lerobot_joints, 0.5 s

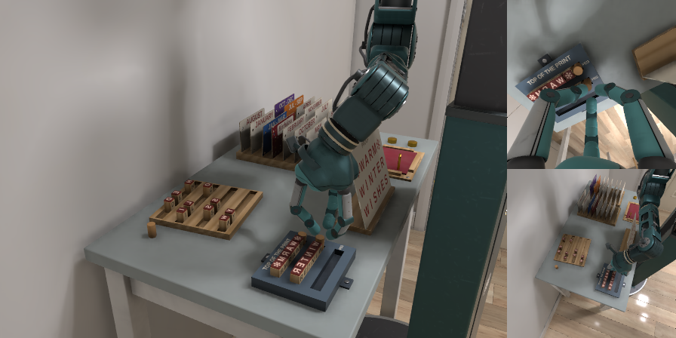R joints -108 -7 100 -37 -82 -110, 57 273 62, 1 -7 -100, -78 -63 3, 14, tips 0 -16 152, 13 8 153, -14 8 152. Torso joints 825. Base. Camera -238 854 472, 55 -72 -43, -80 -60 -1
{"j1.pos": -108.4, "j2.pos": -6.8, "j3.pos": 99.6, "j4.pos": -36.9, "j5.pos": -82.5, "j6.pos": -110.1, "grip.pos": 10, "thumb_x.pos": 0.0, "thumb_y.pos": -15.5, "thumb_z.pos": 151.9, "index_x.pos": 13.1, "index_y.pos": 7.6, "index_z.pos": 152.6, "middle_x.pos": -13.7, "middle_y.pos": 7.9, "middle_z.pos": 152.3, "t1.pos": 825.2, "forward.pos": 0.0, "left.pos": 0.0, "turn_left.pos": 0.0}

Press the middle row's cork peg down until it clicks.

{"j1.pos": -108.4, "j2.pos": -6.6, "j3.pos": 97.2, "j4.pos": -37.1, "j5.pos": -80.7, "j6.pos": -108.7, "grip.pos": 0, "thumb_x.pos": 0.0, "thumb_y.pos": -6.4, "thumb_z.pos": 152.7, "index_x.pos": 4.4, "index_y.pos": 2.5, "index_z.pos": 152.7, "middle_x.pos": -6.6, "middle_y.pos": 4.1, "middle_z.pos": 152.4, "t1.pos": 825.2, "forward.pos": 0.1, "left.pos": 0.0, "turn_left.pos": 0.0}
